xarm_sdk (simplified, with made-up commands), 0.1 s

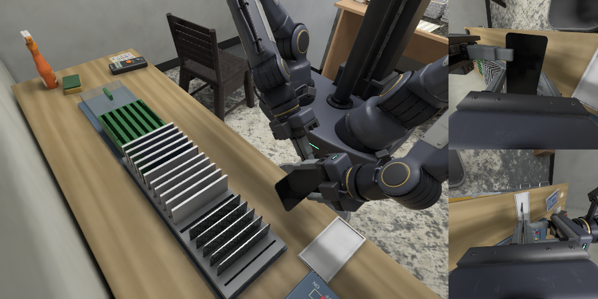R 342 129 964, 1 71 -71, 0 71 71, 3. L 384 160 947, 0 -70 -71, 0 71 -70, 72. Base. Camera 777 316 1449, -45 -52 -73, -77 64 2
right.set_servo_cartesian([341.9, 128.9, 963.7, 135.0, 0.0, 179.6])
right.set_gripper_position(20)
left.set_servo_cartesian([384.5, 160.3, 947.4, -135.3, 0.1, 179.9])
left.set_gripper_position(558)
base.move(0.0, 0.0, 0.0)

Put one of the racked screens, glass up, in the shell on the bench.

right.set_servo_cartesian([341.8, 128.8, 963.2, 135.0, 0.1, 179.7])
right.set_gripper_position(120)
left.set_servo_cartesian([384.5, 160.6, 947.6, -135.2, 0.1, 179.9])
left.set_gripper_position(512)
base.move(0.0, -0.1, 0.0)
